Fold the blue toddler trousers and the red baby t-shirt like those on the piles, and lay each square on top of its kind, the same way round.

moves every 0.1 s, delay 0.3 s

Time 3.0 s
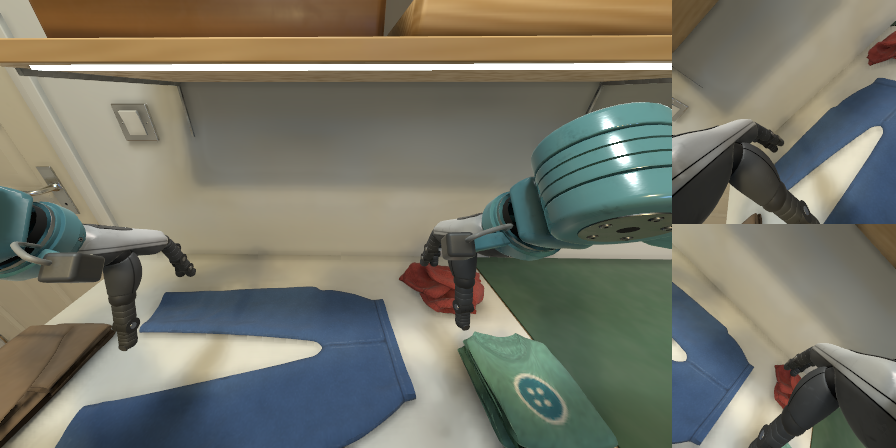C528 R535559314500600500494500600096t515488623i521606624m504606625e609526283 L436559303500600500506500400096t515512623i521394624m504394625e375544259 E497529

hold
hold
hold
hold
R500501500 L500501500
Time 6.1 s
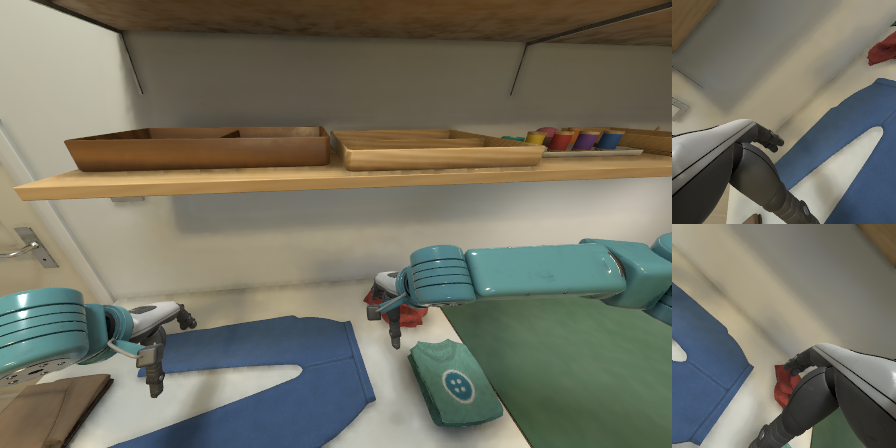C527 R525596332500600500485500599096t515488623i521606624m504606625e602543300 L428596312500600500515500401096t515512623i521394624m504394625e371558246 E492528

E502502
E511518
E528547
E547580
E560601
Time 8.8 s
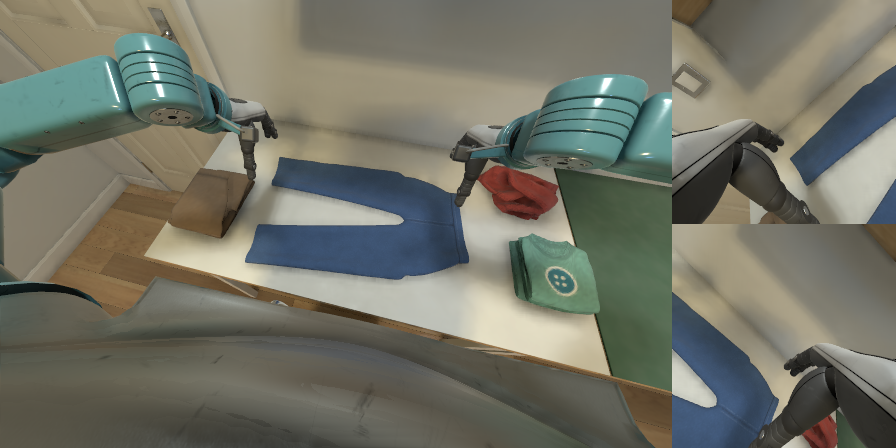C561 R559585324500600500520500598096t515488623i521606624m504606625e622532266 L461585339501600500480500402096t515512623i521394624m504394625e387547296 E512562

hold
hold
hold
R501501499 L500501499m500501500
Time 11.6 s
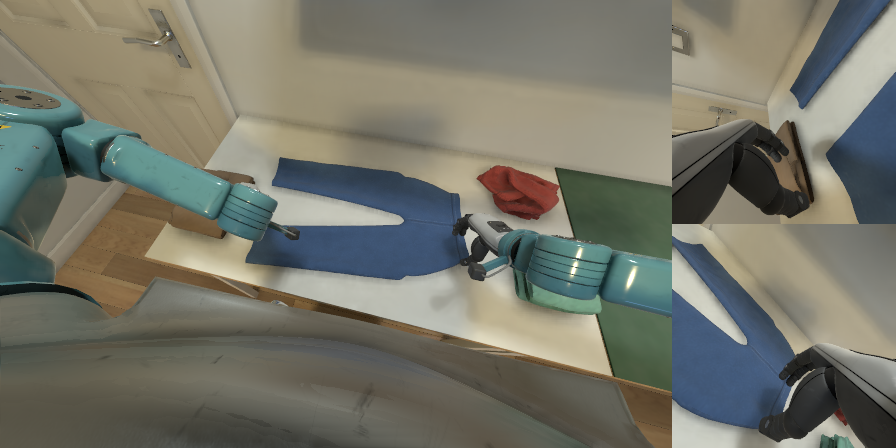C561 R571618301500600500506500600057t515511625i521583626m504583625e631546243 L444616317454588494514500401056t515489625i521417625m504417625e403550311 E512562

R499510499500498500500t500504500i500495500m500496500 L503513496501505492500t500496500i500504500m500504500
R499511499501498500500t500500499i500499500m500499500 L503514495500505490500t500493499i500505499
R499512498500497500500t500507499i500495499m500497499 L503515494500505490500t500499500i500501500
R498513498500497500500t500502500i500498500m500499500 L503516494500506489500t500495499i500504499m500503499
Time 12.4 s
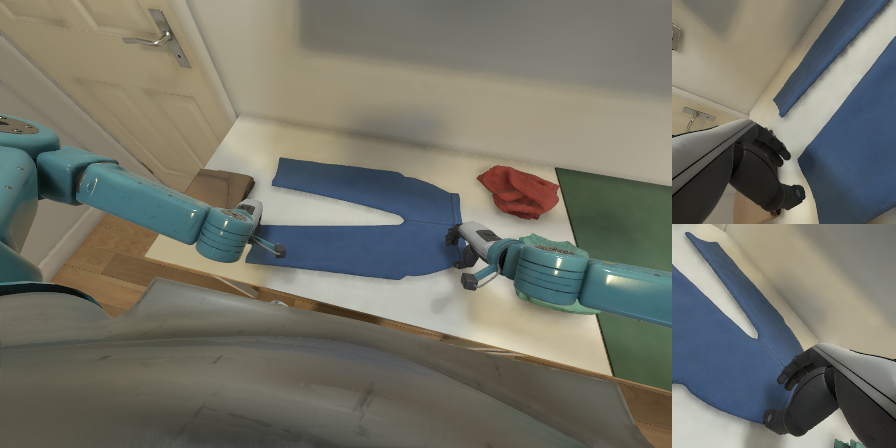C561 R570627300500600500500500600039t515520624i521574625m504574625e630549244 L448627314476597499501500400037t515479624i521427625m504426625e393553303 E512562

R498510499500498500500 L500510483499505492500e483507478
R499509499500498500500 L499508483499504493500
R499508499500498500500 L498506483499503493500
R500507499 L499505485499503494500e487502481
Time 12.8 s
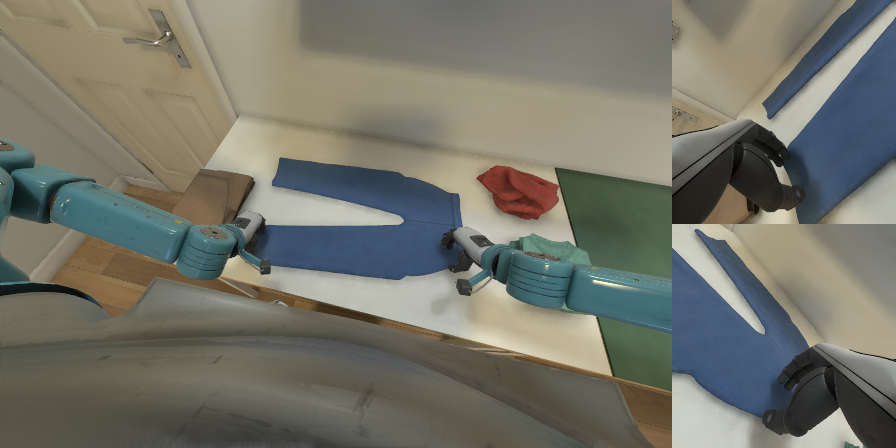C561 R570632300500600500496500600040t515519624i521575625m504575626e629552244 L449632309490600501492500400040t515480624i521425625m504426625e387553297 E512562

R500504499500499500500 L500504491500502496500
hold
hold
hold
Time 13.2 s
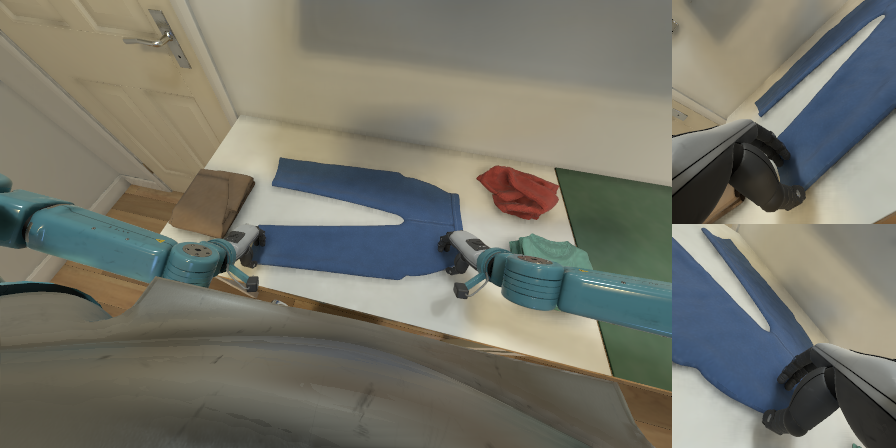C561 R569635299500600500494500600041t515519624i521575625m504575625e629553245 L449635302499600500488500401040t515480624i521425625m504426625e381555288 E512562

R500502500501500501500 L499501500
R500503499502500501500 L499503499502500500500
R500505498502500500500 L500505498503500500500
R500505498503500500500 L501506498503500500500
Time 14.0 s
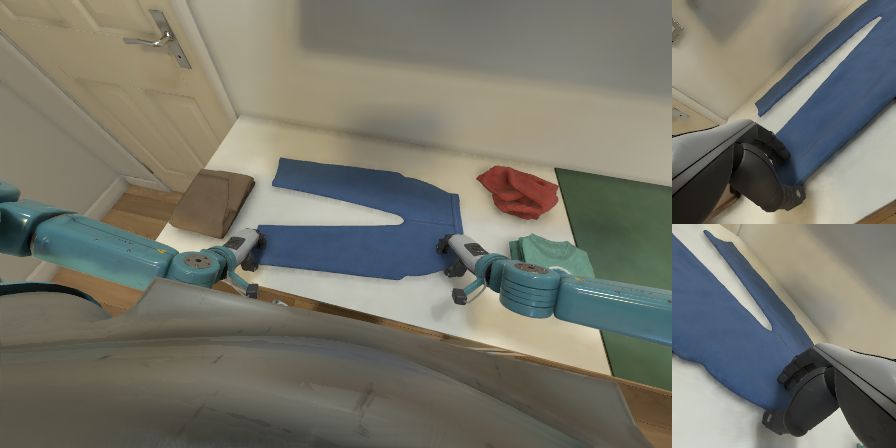C561 R569638299500600504494496600041t515519624i521575625m504575625e629555243 L449638301500600504487504401040t515480624i521425625m504426625e381558287 E512562

hold
hold
R500502500 L500501500
R500503500 L500503500
hold
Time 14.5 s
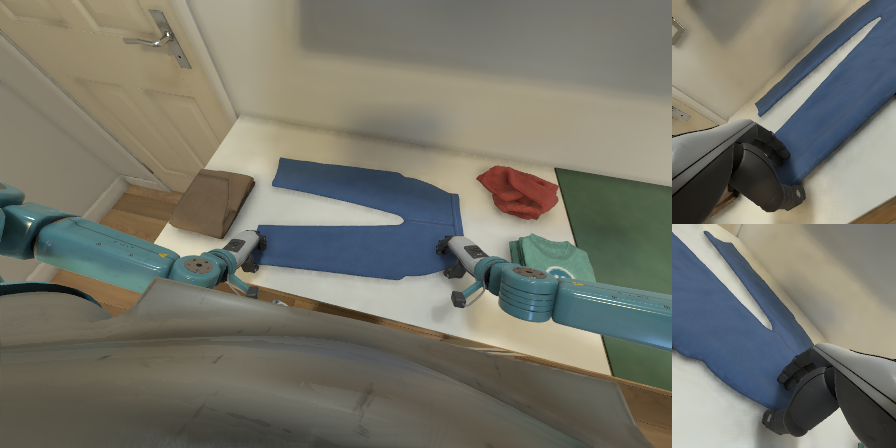C561 R569639299500600505494495600041t515519624i521575625m504575625e629556243 L449639301501600505488505401040t515480624i521425625m504426625e381559287 E512562

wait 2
Rt500505500i500495500m500495500 Lt500496500i500504500m500505500
hold
Ri500495500m500495500 Li500504500m500505500
Ri500495500m500495500 Lt500496500i500504500m500505500
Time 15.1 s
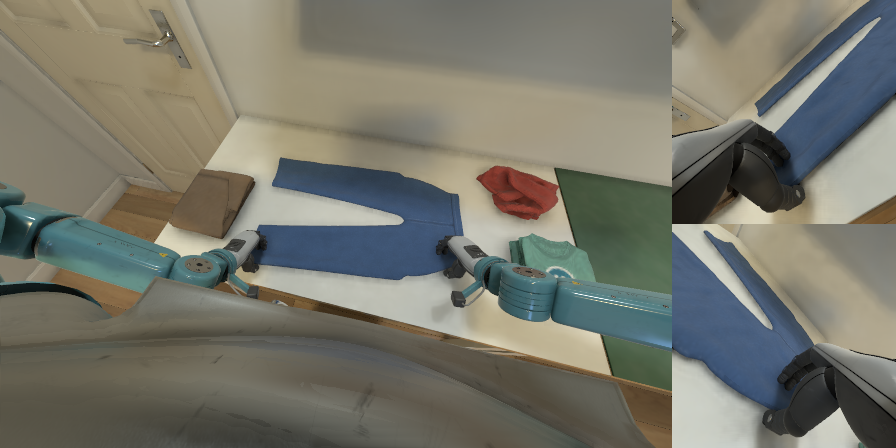C561 R569639299499600505494495600040t515519624i521575625m504575625e629556243 L449639301501600505487505401039t515480624i521426625m504426625e381559287 E512562

Rt500505500i500495500m500495500 Lm500505500
Ri500495500m500494500 Lt500495500i500504500m500505500
Ri500495500m500494500 Li500504500m500505500
Rt501506500i500495500m500494500 Lt501494500i500504500m500506500
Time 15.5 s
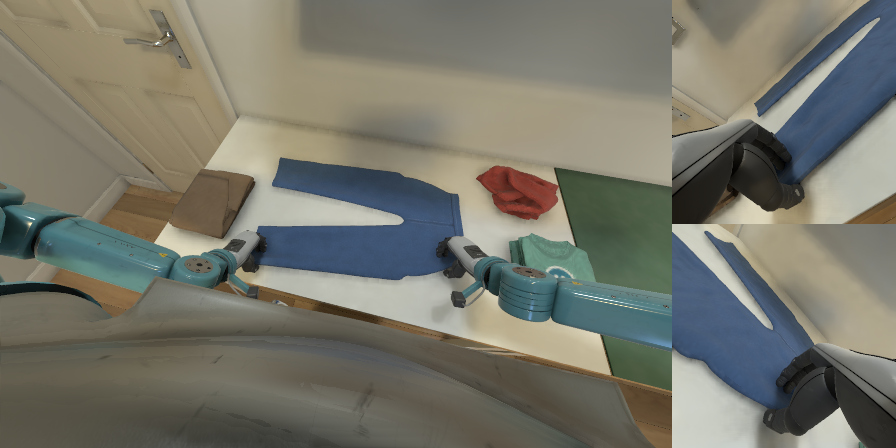C561 R569639299499600505493495600033t515520624i521568625m504568626e629556243 L449639301501600505487505401032t515479624i521431625m504433626e381559287 E512562

Rt501506500i500495500m500494500 Lt501494500i500504501m500506500
Rt500507500i500495500m500494500 Lt501493500i500504501m500506500
Rt500507500i500494500m500494500 Lt500493500i500505500m500506500
Rt500508499i500494499m500493499 Lt500492499i500507499m500506499
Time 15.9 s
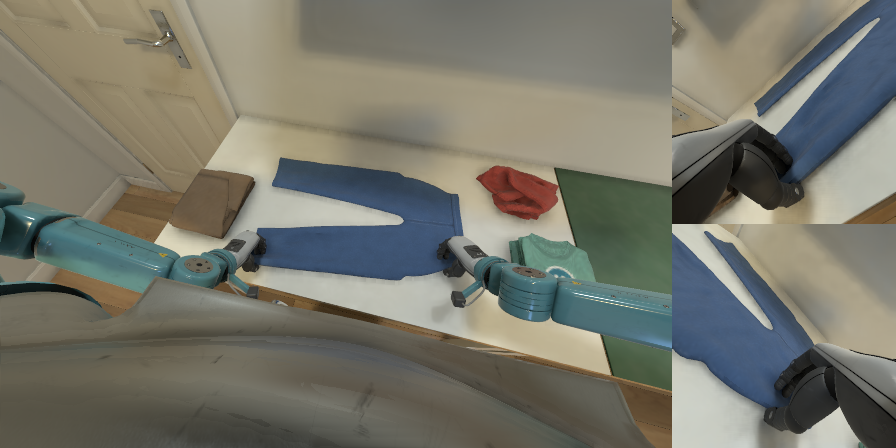C561 R569639299499600505493495600024t515523625i521562626m504562626e629556243 L449639301501600505487505401025t515477625i521436625m504439626e381559287 E512562

Rt500508499i500494499m500493499 Lt500492499i500507499m500507499
Rt500507499i500495500m500494499 Lt500492499i500505500m500506499
Rt500506500m500494500 Li500504500m500505500
Rt500505500i500495500m500495500 Lt500493500i500505500m500505500
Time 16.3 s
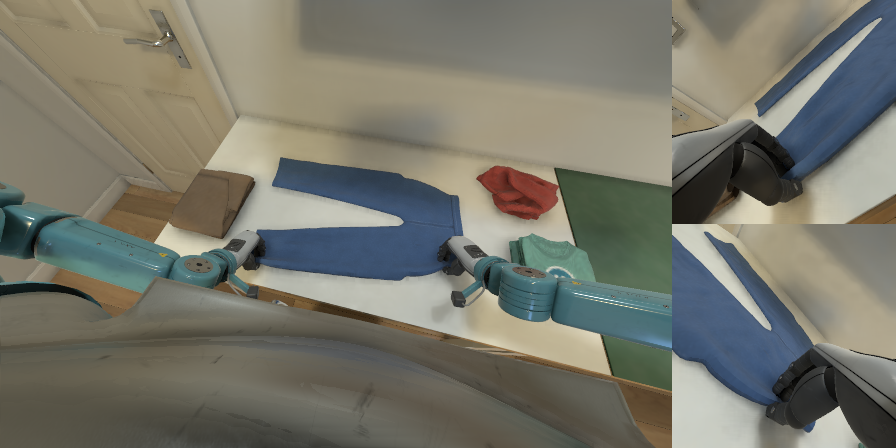C561 R569639299499600505493495600011t515529625i521555625m504555626e629556243 L449639301501600505487505401013t515472625i521443625m504445626e381559287 E512562

Rt500505500i500495499m500500499 Lt500494500i500505500m500505500
Rt500506500m500501499 Lt500494500i500505500m500500499
Rt500507499 Lt500492499i500505498m500499499
Rt501509497i499494498m500496499 Lt501490497i500506498m500504498
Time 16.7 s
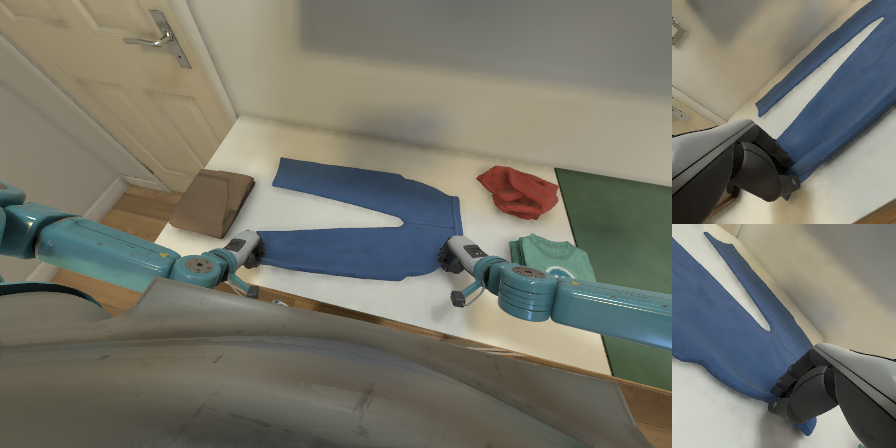C561 R569638299499600506493494600001t515534625i521551626m504550626e629556243 L449639301501600505487506401003t515467625i521448626m504451626e381559287 E512562

Rt502521492i498485494m500491497 Lt502478492i499512495m500510497
Rt504532485i497478489m501487494 Lt504466485i497520490m501514494
Rt504535483i497476488m501487493 Lt504463482i496522488m502514493
hold
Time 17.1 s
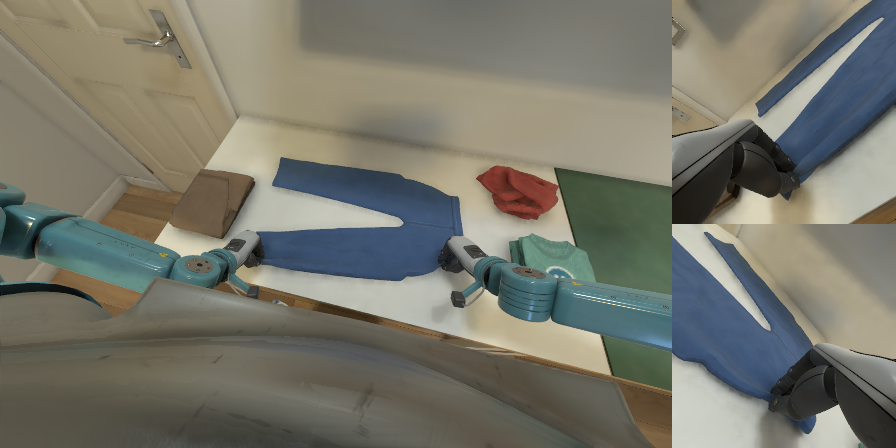C561 R569639299499600505493495600000t515536625i521550626m504552626e629556243 L449639301501600505487505401000t515466625i522451625m504450626e381559287 E512562

hold
Lm502510494
hold
hold
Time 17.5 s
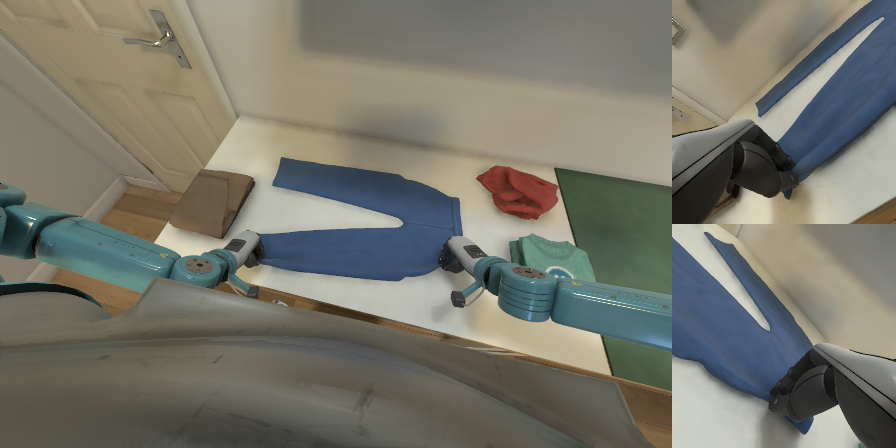C561 R569639299499600505494495600000t515536625i521549625m508549625e629556243 L449639301501600505487506401000t515463625i521451625m503454625e381559287 E512562

L499502500
hold
hold
hold
R501502500
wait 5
R501498501499501500500 L499498504499500501500
R501494503498501500500 L500494509498500501500
R501492505497501500500 L501491512497500500500
R501491506497501500500 L502490512497500500500
R501490506498501500500 L502489513
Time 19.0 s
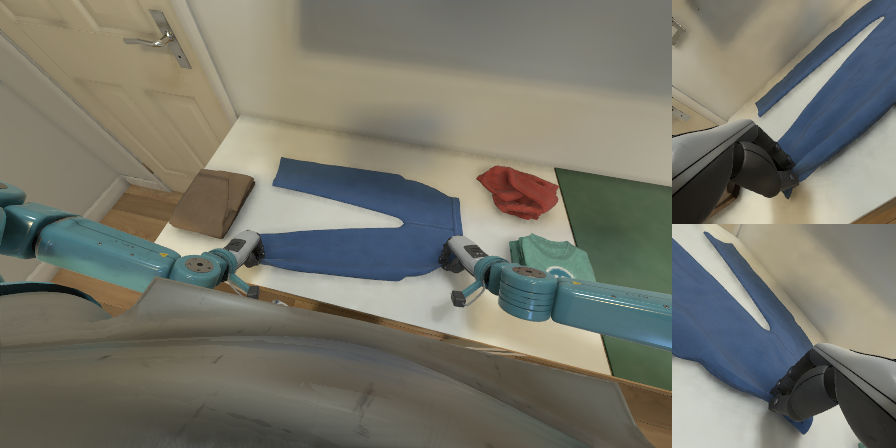C561 R569638299499600505494495600000t515536625i521549625m508549625e629556243 L449638302501600505487505401000t515463625i521451625m504454625e381559287 E512562

R501490507498502500500e500492507 L502488514499500500500
R502489508499502499500 L502486515499500500500
R502489509499502499500 L502485516
R502488510500502500500 L503484516
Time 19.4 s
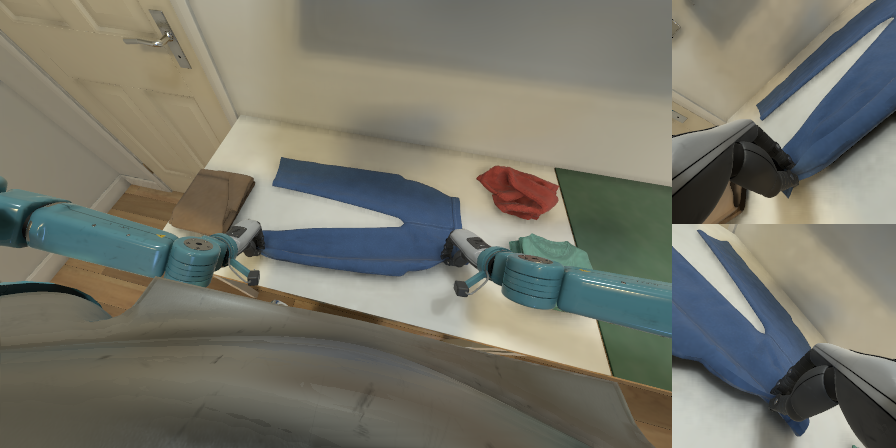C561 R570634301499600501496499600000t515536625i521549625m508549625e629554244 L450634306500600501487501401000t515463625i521451625m504454625e380555288 E512562

R502488511500502500500 L503482517
R502487512500503500500 L502481518
R502487514500503500500 L502481519
R502488515500503500500 L503482519e502488506
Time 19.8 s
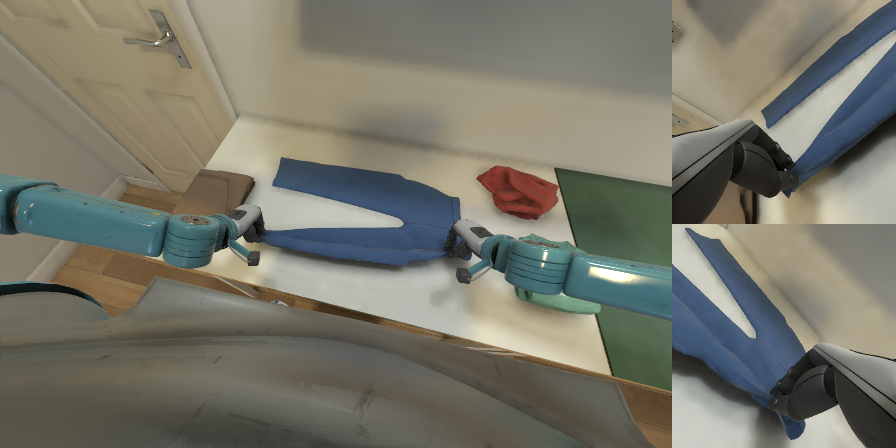C561 R570630305500600500499500600000t515536625i521549625m508549625e629551247 L451628313500600500487500401000t515463625i521451625m504454625e380551288 E512562

R502490514500503500500 L503483520
R502491514500503500500 L503484520
R502492514500502500500 L503486520
R501494514500502500500 L503488520
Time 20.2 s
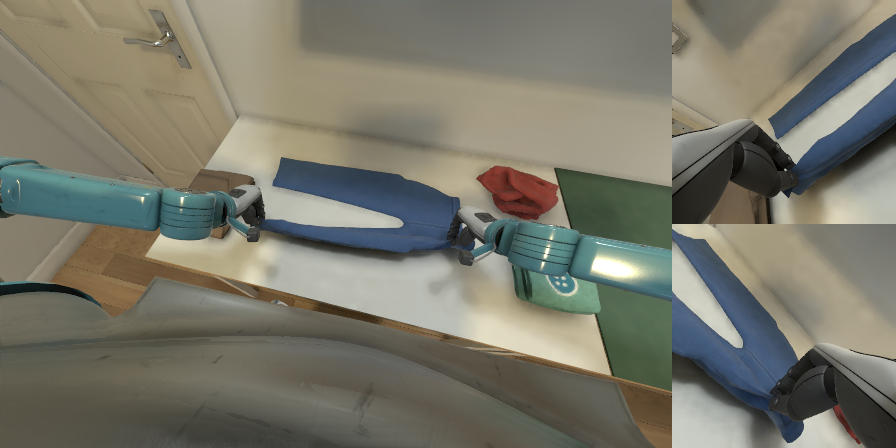C561 R571624310500600500503500600000t515536625i521549625m508549625e628549249 L452620321500600500487500401000t515463625i521451625m504454625e379546290 E512562

R502494514500502500500 L503489520
R502495513500502500500e497495509 L502491518
R502496512501502500500 L502492517
R501496512501502500500 L502493516
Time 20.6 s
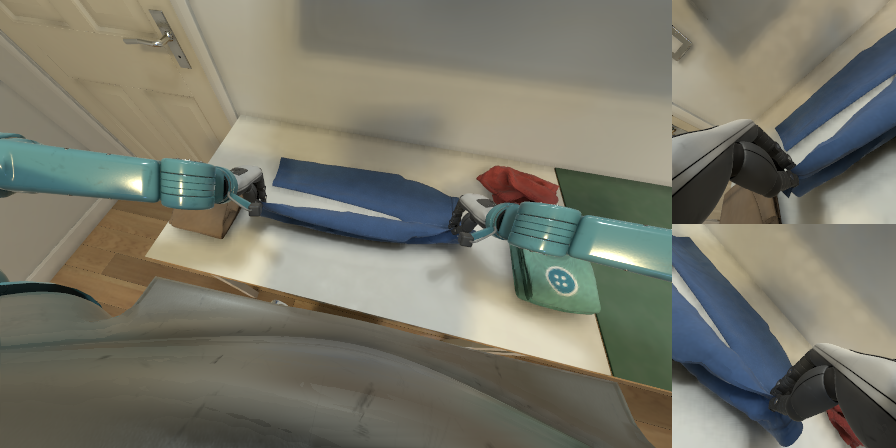C561 R572621316500600500506500600000t515536625i521549625m508549625e627547252 L453614329500600500487500401000t515463625i521451625m504454625e380543292 E512562

R501497511500502500500 L502493515
R501497510 L502494514
R501498509500501500500 L502495512
R501499506 L501497508
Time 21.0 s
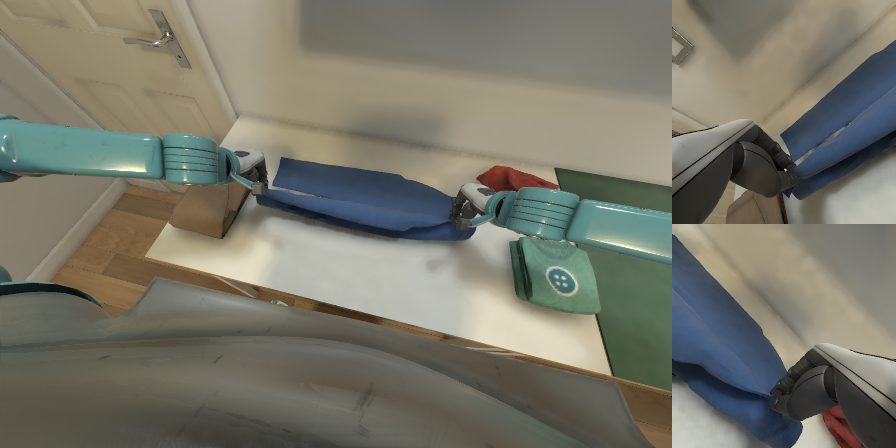C561 R573619322500600500509500600000t515536625i521549625m508549625e626546256 L454610337500600500487500401000t515463625i521451625m504454625e382541294 E512562

hold
hold
hold
hold
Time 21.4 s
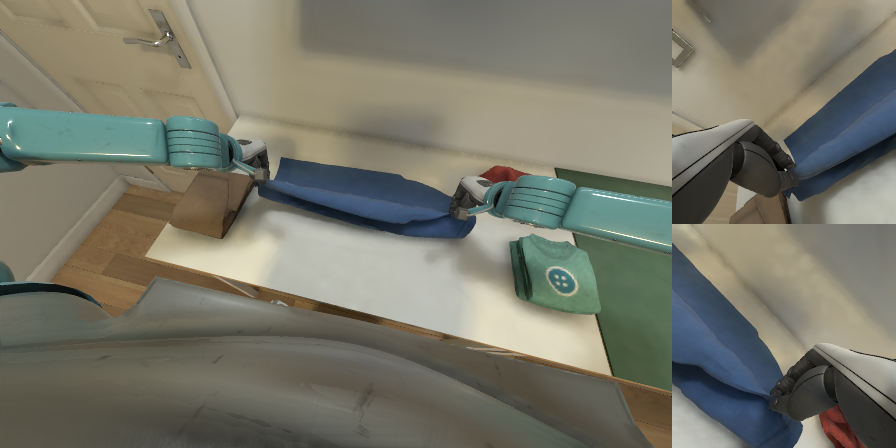C561 R573618325500600500511500599000t515536625i521549625m508549625e625546258 L454608342500600500487500401000t515463625i521451625m504454625e383541296 E512562

hold
R501500499
hold
hold
hold
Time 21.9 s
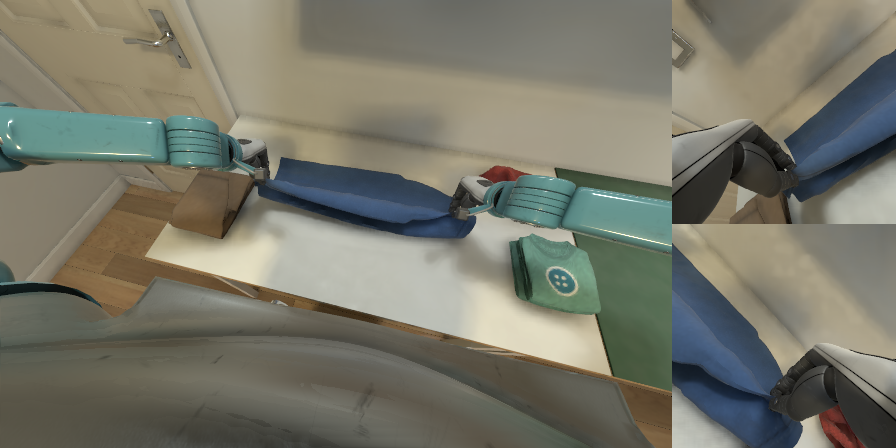C561 R573618325500600500511500599000t515536625i521549625m508549625e625546258 L454608342500600500487500401000t515463625i521451625m504454625e383541296 E512562

hold
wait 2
R501500503498501500500 L501501505498500501500
R501501506496501500500 L501501511496500501500
R502501509495501500500 L502502514495500501500
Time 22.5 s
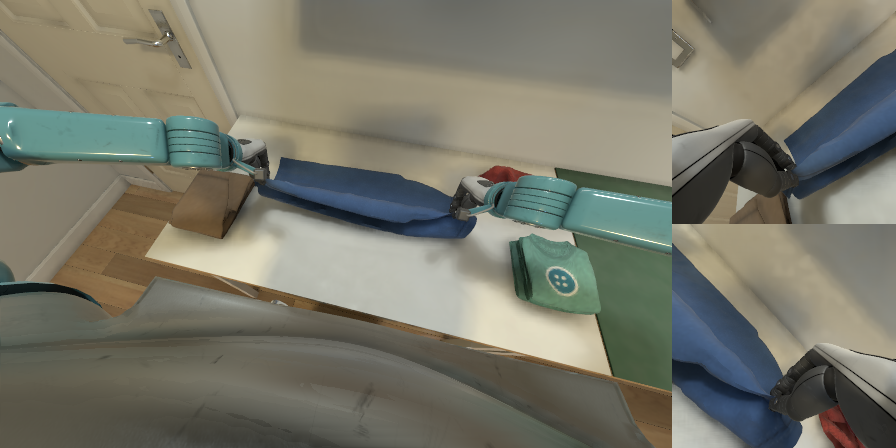C561 R573618325500600500511500599000t515536625i521549625m508549625e625546257 L454608342500600500487500401000t515463625i521451625m504454625e383541296 E512562

R502500509495501501500 L502502514495500501500e507495509
R501500509495501501500 L502502514495500500500e509493510
R502501509494501501500 L502503516494500500500e510496510
R502502510494501501500 L502505517493500501500
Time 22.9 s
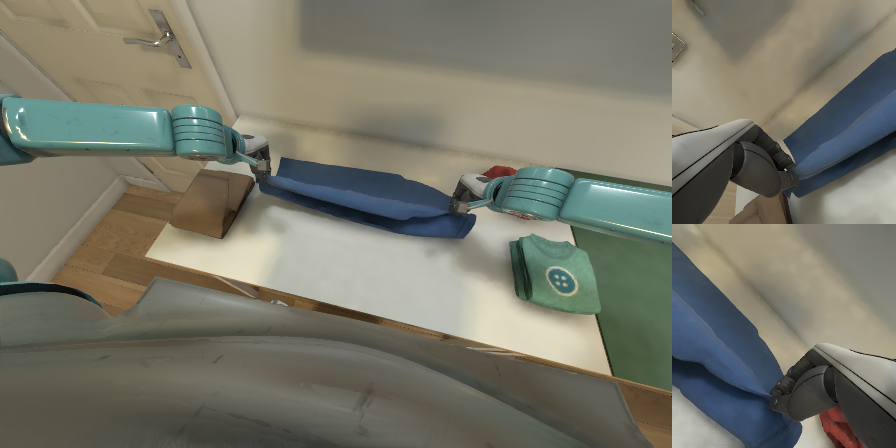C561 R573619326500600496512504599000t515536625i521549625m508549625e624545260 L455609345499600497487497401000t515463625i521451625m504454625e385540298 E512562

R502502511493501501500 L503506518493500501500
R503502511493502501500 L503507519493500501500
R503502512492502501500 L502508520493500501500
R503503513492502501500e489496516 L502509521492500501500
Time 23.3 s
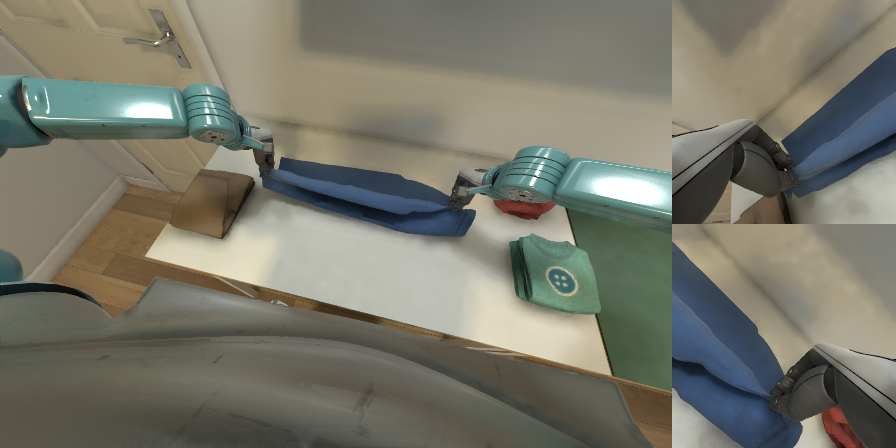C561 R574619331498599487514513598000t515536625i521549625m508549625e622544264 L456610351498599487487487402000t515463625i521451625m504454625e390539303 E512562

R502504513492502501500 L502510521492500501500
R503505513492502501500 L503512521492500502500
R503506512491502501500t505535483 L503513520492500502500
R503508511492501502500 L503514519492500501500
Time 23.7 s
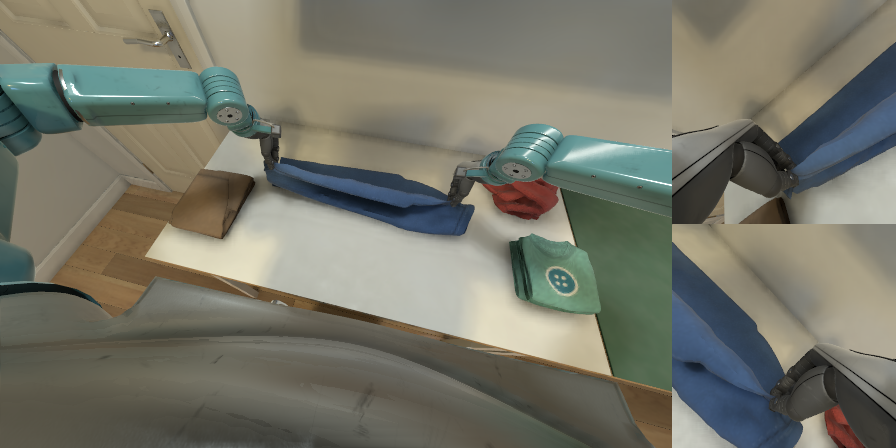C561 R575620335496597476516524596000t515536625i521549625m508549625e618543270 L457613359497597476488475404000t515463625i521451625m504454625e396539308 E512562

R502509511492501502500 L502515518493500501500
R502510511493502501500 L501515516494500501500
R502509511493502501500 L501515513496500501500
R502509510494502501500 L501514512497500501500
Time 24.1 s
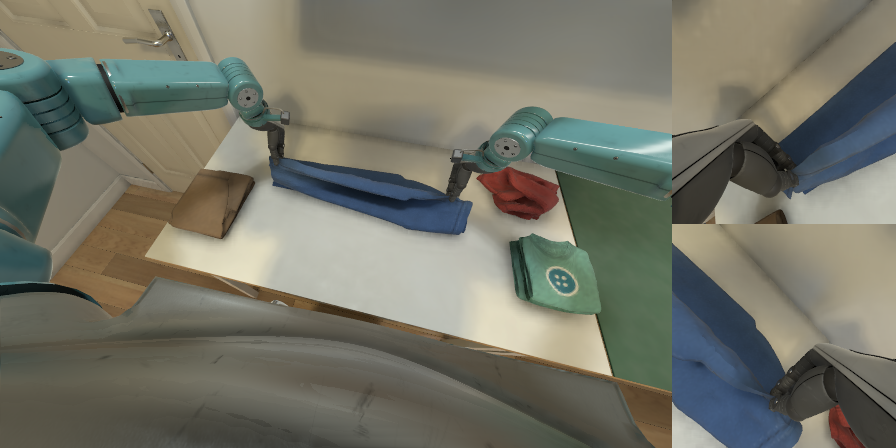C561 R576622340493593464517536591000t515536625i521548625m508549625e612544276 L458619367495593463488463408000t515463625i521451625m504454625e407542314 E512562

R502510509494502501500 L501513511497500500500
R502510508495502501500 L501512510498500500500
R501511508496502501500 L500512508499500501500
R501511508496502501500 L500511507499500501500
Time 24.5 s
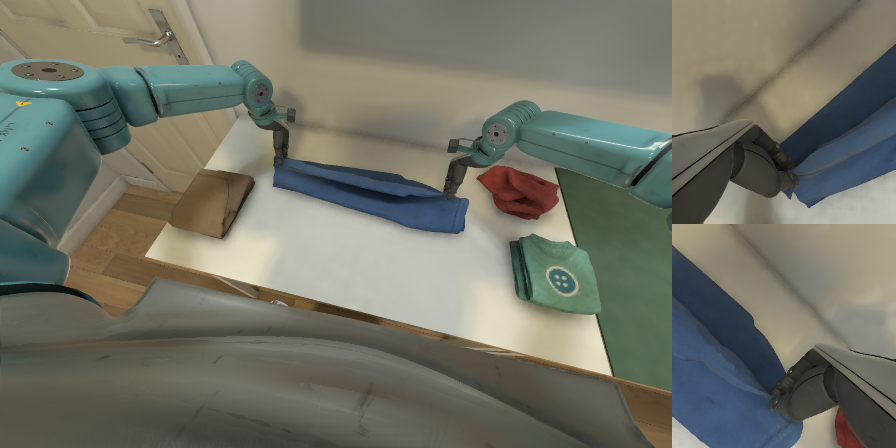C561 R577626344490589455519546587000t515536625i521548625m508549625e605547282 L459625373494590457489456411000t515463625i521451625m504454625e416547318 E512562

R501510507496501501500 L500510506
R501506504 L500506504
L500502502500500500500
hold
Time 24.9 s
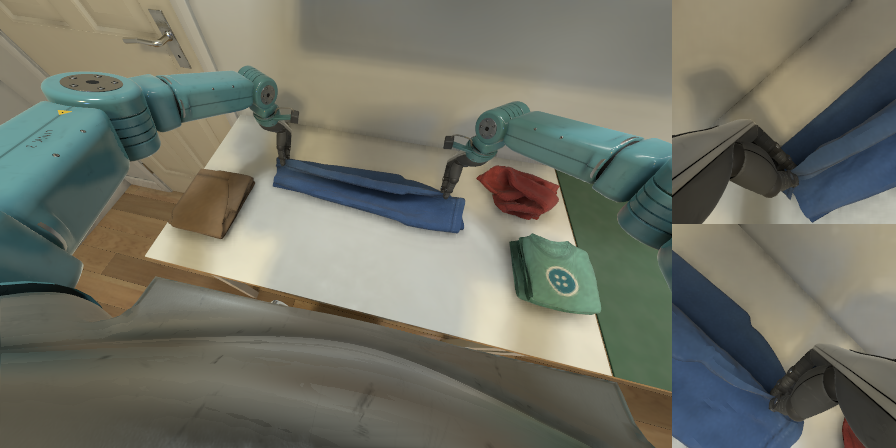C561 R577630347487585449521553582000t515537625i521548625m508549625e597551286 L459630377494588454489453412000t515463625i521451625m504454625e423551319 E512562

hold
hold
hold
hold
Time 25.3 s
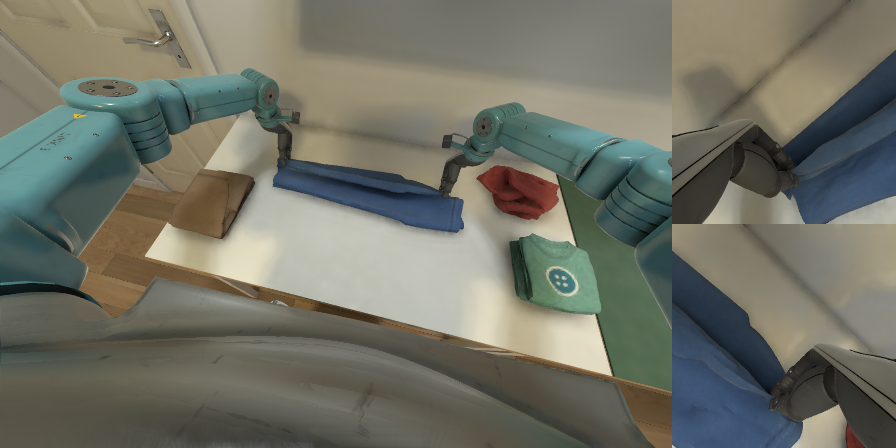C561 R577632348487584447521555581000t515537625i521548625m508549625e594553287 L459631378494588454489453412000t515463625i521451625m504454625e426552319 E512562

Ri497478488 L500500500501500500500t505465483
R501500501501500500500t503524489i498489494m497496496 L500500501t503476490i498512494m501502497
R501500502502500499500t501502498i500508500m497510500 L500500502502500499500t501498498i500492500m500486500
R501500502503500499500t501485500i501519501m498518501 L500499503503500499500t501515500i500481501m500473502
R501500503503500499500t502482500i502522500m498522501 L500500503503500500500t500519501i501478500m500478501e498496500
R500500503503500500500t500484501i501517500 L501500503503500500500t500517501i500482500m500486500
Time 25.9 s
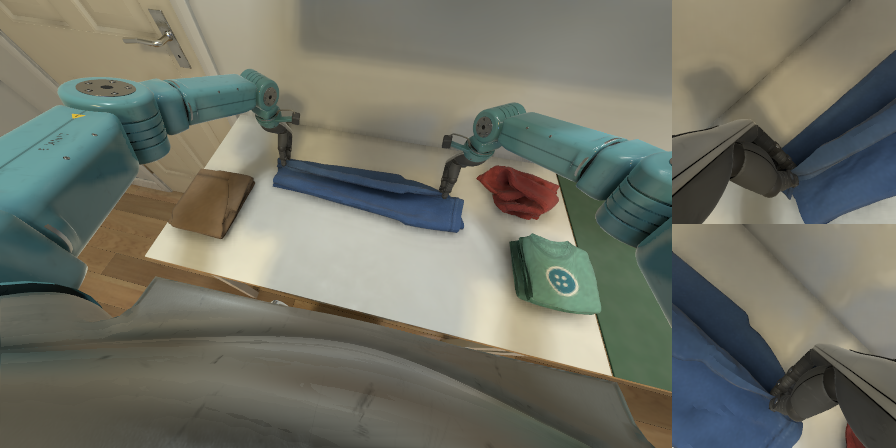C561 R577632349487584448521554582000t514537625i520549625m507550625e595553287 L459631378494589454489454412000t515463625i521451625m504453625e425552319 E512562

R500500503503500500500t500494500i500507499m499507500 L501500503504500499500t500507500i500492499m500496499
R500501503503500499500 L500500504504500499500t500501500i500499500
R500500503503500499500 L500500504504500499500
R501500503503500499500 L501500504504500500500
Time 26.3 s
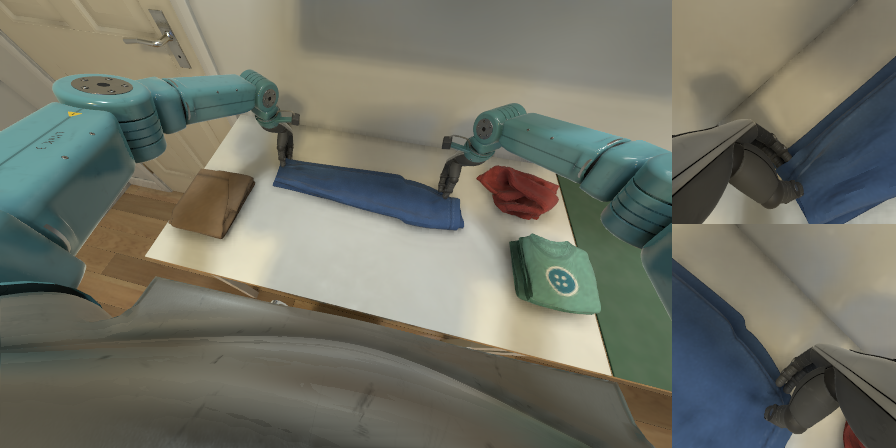C561 R578632350487586451521550584034t515522624i521571625m504571625e596553287 L459632379494591458489458410034t515478625i521429626m504429626e424551319 E512562

R502500503503500499500 L501500503503500500500
R501500503503500499500 L501500503503500500500
R500500503503500499500 L500500503503500499500
R500500502503500500500 L500500503503500499500
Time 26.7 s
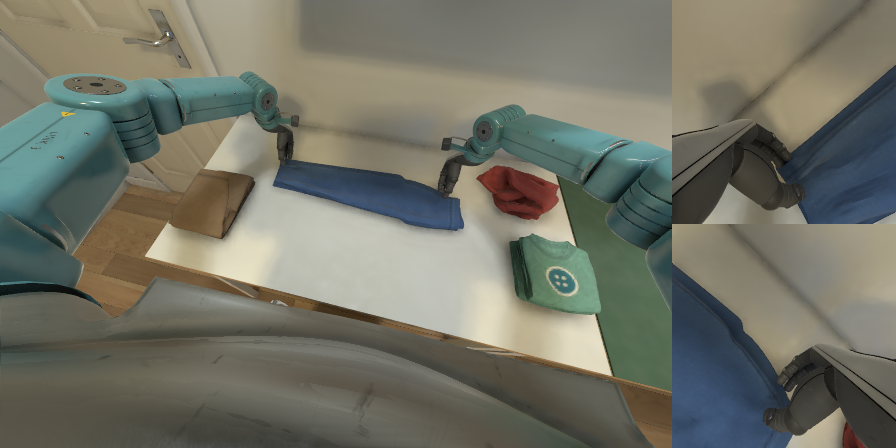C561 R578632351488589455522546586037t515521624i521573625m504573625e597552286 L459632381495593464488463408036t515479625i521428626m504427625e422551319 E512562

R501500502502500500500e502496500 L500500502502500500500
R501500502502500500500 L500501501502500500500
L500500501
L500500501
